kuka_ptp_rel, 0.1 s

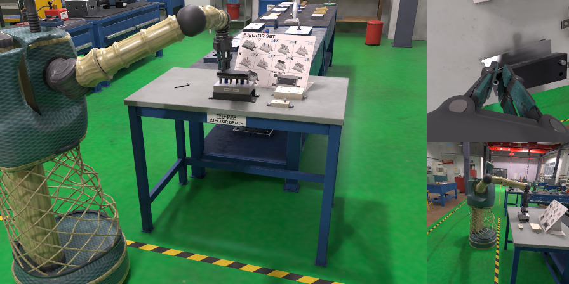R joints 123 41 54 87 113 77 42, 847 -289 156, 6 0 -100, -9 -100 -1, 12. Torso joints 552. Base. Camera -621 -1765 706, 62 66 -42, 72 -69 -3

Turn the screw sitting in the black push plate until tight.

PTP_REL {A1 0.22, A2 -0.04, A3 -0.36, A4 0.05, A5 -0.04, A6 -0.22, A7 2.78}
GRIP(0.0)
